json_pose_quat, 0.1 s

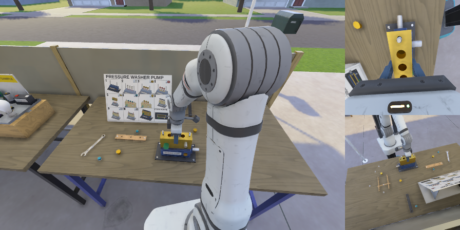R 444 34 137, 0 0 -100, -97 25 0, 47. Base. Camera 6 135 703, 73 -13 -67, -18 -98 0
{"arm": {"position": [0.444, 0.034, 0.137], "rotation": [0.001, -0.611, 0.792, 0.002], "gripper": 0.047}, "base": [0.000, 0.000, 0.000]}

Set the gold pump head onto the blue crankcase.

{"arm": {"position": [0.443, 0.034, 0.141], "rotation": [0.002, -0.611, 0.792, 0.003], "gripper": 0.037}}
